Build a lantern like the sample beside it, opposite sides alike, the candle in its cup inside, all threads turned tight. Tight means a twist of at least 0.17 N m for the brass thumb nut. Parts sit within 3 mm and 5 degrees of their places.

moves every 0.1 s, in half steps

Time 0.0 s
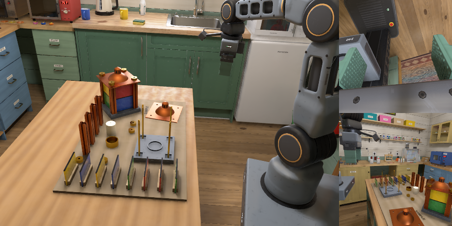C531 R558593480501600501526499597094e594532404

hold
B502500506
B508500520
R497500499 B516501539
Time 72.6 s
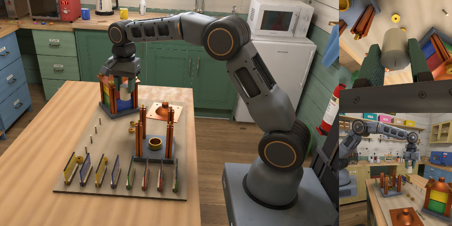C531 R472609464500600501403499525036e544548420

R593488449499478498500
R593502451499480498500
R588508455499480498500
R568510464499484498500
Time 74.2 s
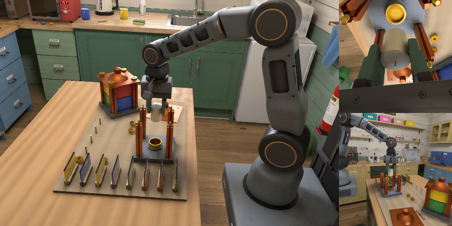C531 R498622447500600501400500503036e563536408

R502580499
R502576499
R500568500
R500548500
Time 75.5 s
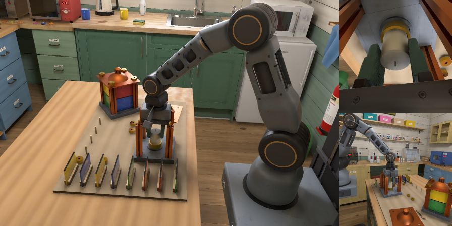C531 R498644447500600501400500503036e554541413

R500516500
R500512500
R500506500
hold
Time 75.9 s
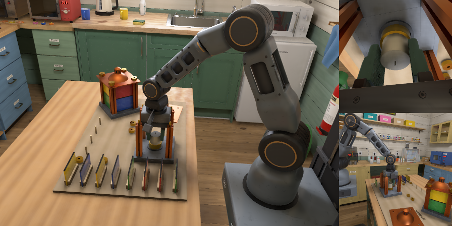C531 R498647447500600501400500503036e552541414

hold
R500500500500500500512
hold
hold
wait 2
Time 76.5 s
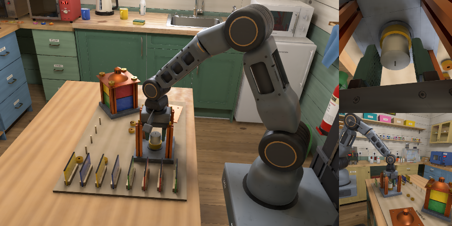C531 R498647447500600501400500503048e552541414

hold
hold
hold
R500474500
R500448500
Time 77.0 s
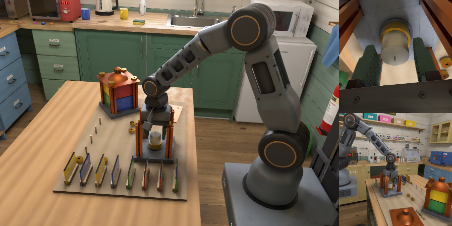C531 R498643447500600501400500503048e553541414

R500428500
R500420500
R498416501
R497422497500504500479
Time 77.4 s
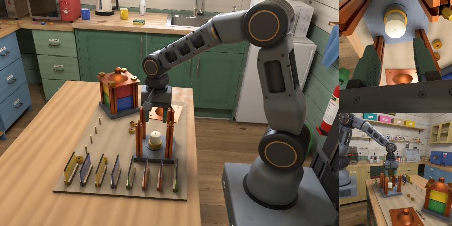C531 R498625447500600501400500504048e561537409

R486436490500522500500
R475456481500544500500
R463472473499560498500
R457482468499568498500
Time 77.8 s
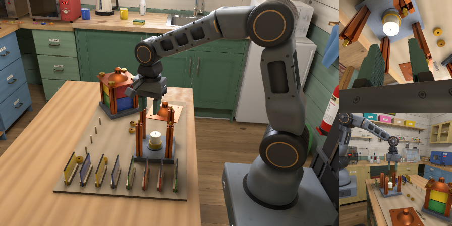C531 R493617443500600501406500533036e562536406

R452492466500572500500
R452498464500574500500
R454504465500572500500
R454508465501574502500
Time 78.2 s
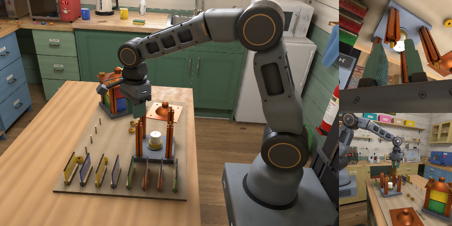C531 R481616434501600501442500582027e556538406

R457512466501572502500
R457518466500574500500
R458524470500574500500
R460528469500574500500
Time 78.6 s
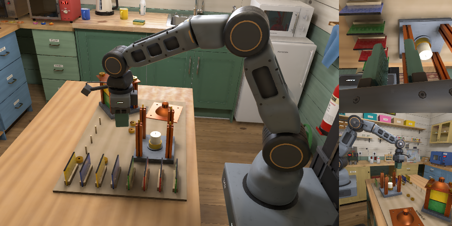C531 R472621427501600501495499600027e549541405

R462530469498572501500
R461532471501572502500
R461532471501572502500
R462534469500572500500
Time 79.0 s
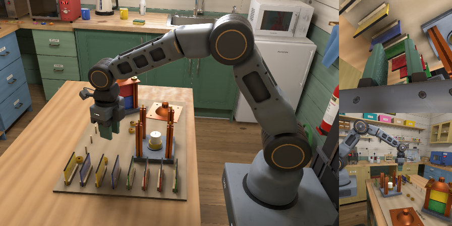C531 R463628420500600501548499588027e541546404

R462534471500574500500
R461534471500574500500
R462532471501572502500
R462534469501574502500
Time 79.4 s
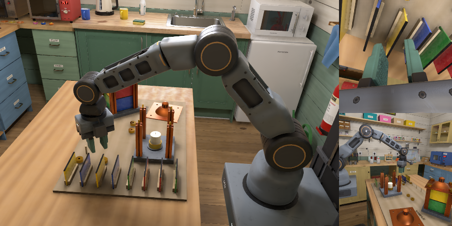C531 R454635413500600501587499549027e532552403

R460534469500574500500
R463532473500570500500
R469526479501558502500
R479518482501542502500
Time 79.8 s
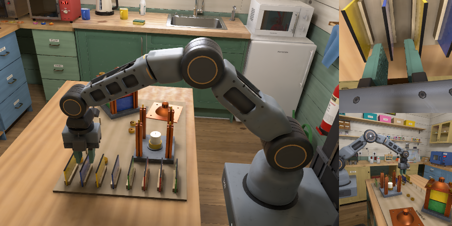C531 R447641408500600501600500503027e525559401

R489508491500522500500
hold
hold
hold
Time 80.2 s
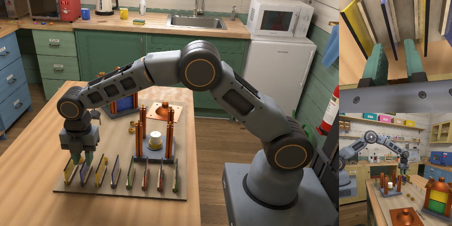C531 R446642407500600501600500497027e524561400

R501514502
R502528506498502501500
R504532505
R501524502
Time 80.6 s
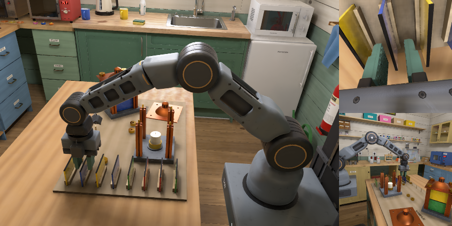C531 R446647408500600500600500496027e523562401

R500514500
R500506500
hold
R500500500500500500474
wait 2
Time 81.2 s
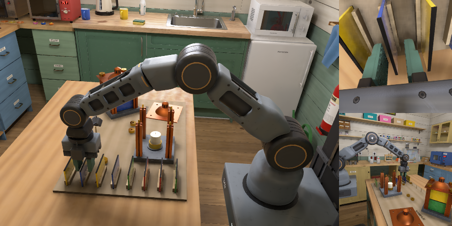C531 R446649408500600500600500496027e522563401

hold
hold
hold
hold
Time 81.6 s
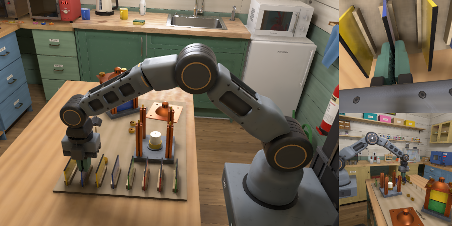C531 R446649408499600500600501496004e522563401

hold
hold
hold
R504474501501500497500
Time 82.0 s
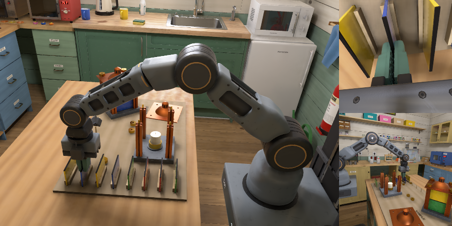C531 R446648408499600500600501496003e522563401

R506448500
R510430503
R514428510
R531434529
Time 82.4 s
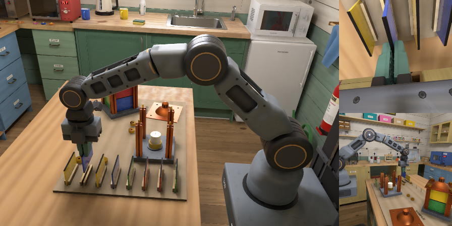C531 R448634410500600501600500496003e527557401

R554444547
R566446558
R568450557
R568450557
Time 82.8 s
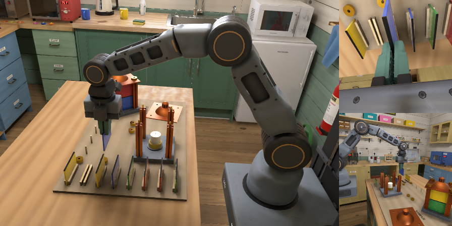C531 R461623420500600501600500496003e539547404

R566450558
R567448559
R566450556
R562454553
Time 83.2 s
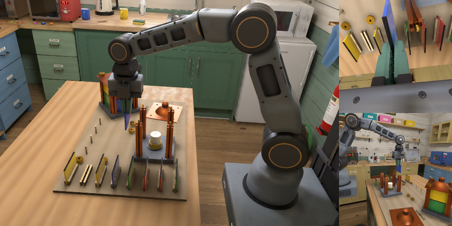C531 R478611434500600501600500496003e552539406

R554460547500500500500
R537472534
R522484520
R509494508
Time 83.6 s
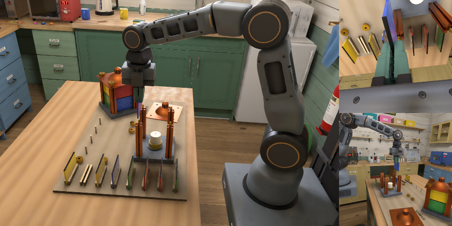C531 R485606441500600500600500496003e559537406

hold
hold
hold
hold
R501506515498498501500
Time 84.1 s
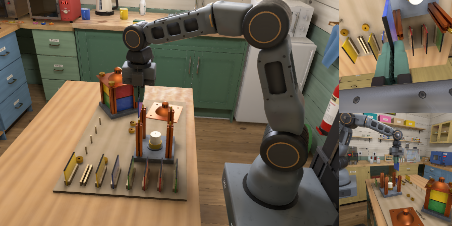C531 R485606441500600500600500496003e560537406

R500516525
R500524519
R501528504
R502522499
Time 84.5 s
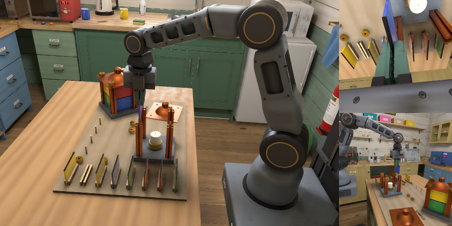C531 R485611444500600500600500497003e558538408

R500514500
R500512500
R500510500
hold
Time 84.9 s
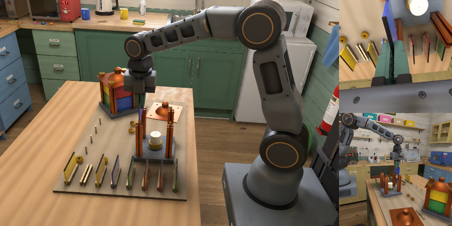C531 R485614444500600500600500497003e557538409

hold
R500500500
hold
R500504500
R500524500
R500548500
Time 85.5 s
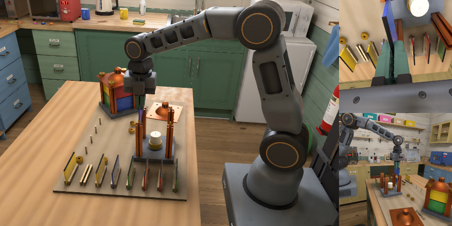C531 R485616444500600500600500497003e556538409

R500566500
R502572499
R502576499
R500572500
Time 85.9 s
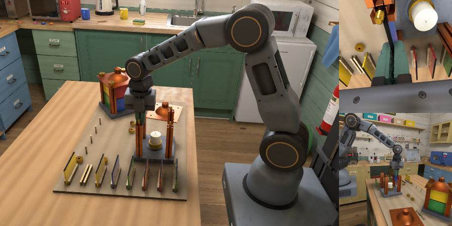C531 R485632444500600500600500497003e551541412

R499560498
R502546499
R502530499
R500520500500500500500
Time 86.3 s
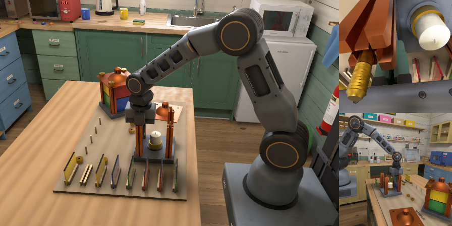C531 R485643444500600500600500497003e547544414

hold
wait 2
R500500500500500500511
hold
hold
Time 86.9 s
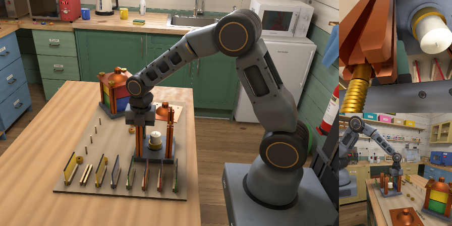C531 R485644444500600500600500497003e546545414

hold
hold
hold
hold
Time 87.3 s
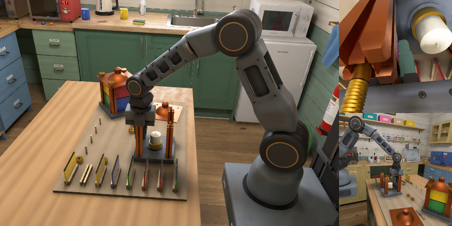C531 R485644444500600500600500497014e546544414

hold
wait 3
R500476500
R500452500
R500432500
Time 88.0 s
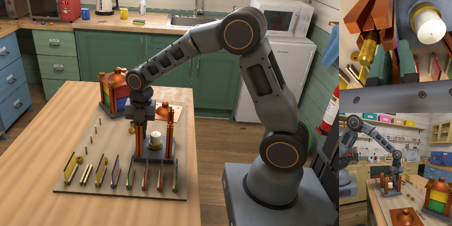C531 R485637444500600500600500497014e548543413

R498422501
R500420500
R501422497500500500512
R513426483
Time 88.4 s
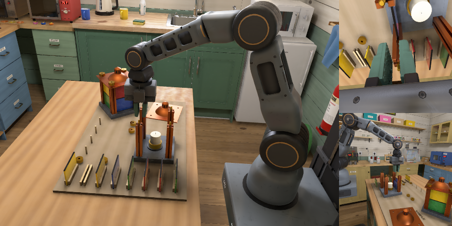C531 R486619443500600500600500497014e555539409

R528436463
R546462442
R556490430
R558518427
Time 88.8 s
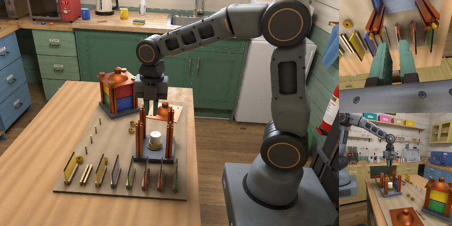C531 R496613430499600500600501497014e568534402

R553540433
R549558439
R546566442
R544570445
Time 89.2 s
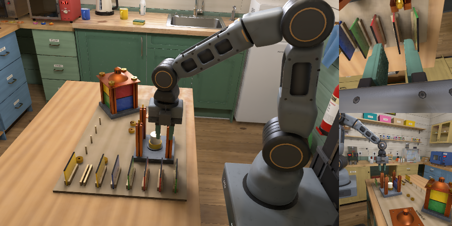C531 R507626417500600500600500497026e576532398

R543568445
R541564448
R537556454500500500500
R529542467
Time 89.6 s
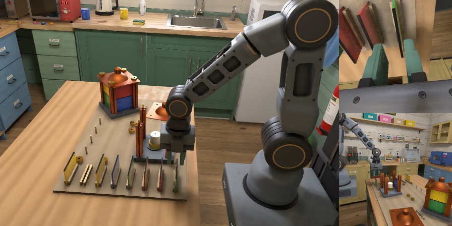C531 R515640406500600500600500497026e576532396

R516524480
R508510491
hold
hold
hold
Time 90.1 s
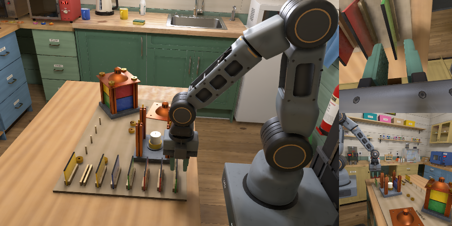C531 R516642404500600500600500497026e576532396

hold
hold
R498500501
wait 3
R500514500
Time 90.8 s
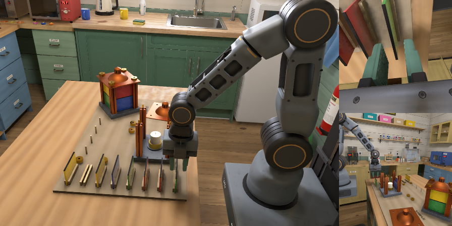C531 R516642404500600500600500497026e575532396

R501530502500502500500
R501534502
R501528502
R500516500
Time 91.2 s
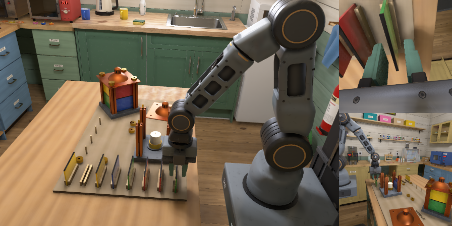C531 R516648405500600500600500497026e569533397

hold
hold
R500498500500500500474
hold
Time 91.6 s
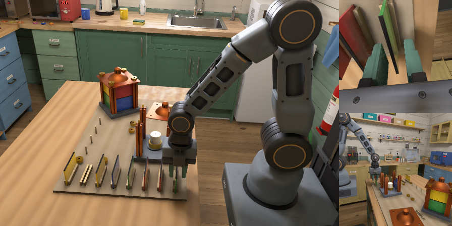C531 R516649405500600500600500497026e569533397

hold
hold
hold
hold
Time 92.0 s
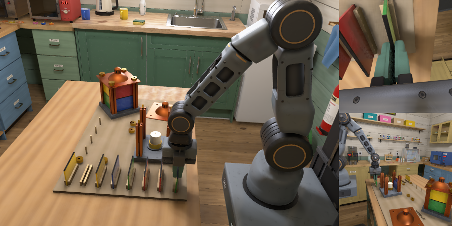C531 R516649405499600500600501497004e569533397

hold
hold
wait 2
R503476501
R503448501
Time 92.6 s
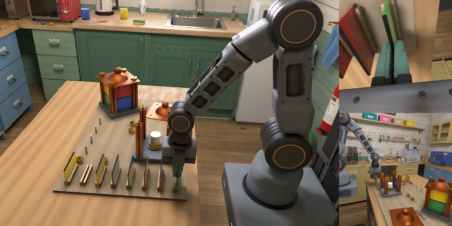C531 R516647405499600500600501497003e571533397

R501432504502496499500
R495430510502486499500
R487438524499462498500
R481448538497440499500
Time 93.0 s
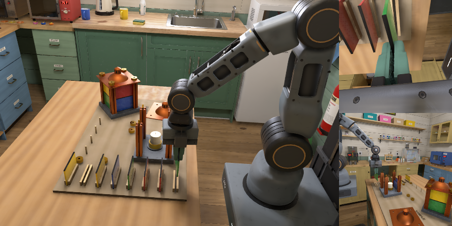C531 R515632407500600501599500511003e582532395

R479454543500430500500
R478452546501426502500
R478452548500426500500
R478454548500426500500
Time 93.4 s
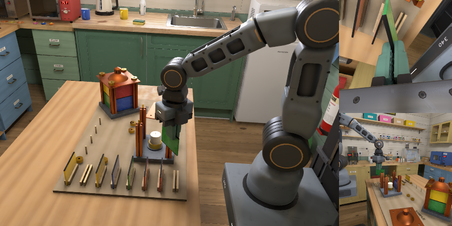C531 R511621418500600500579500561003e582532396

R478454546500426500500
R480454545500426500500
R480454545500426500500
R479456543500430500500
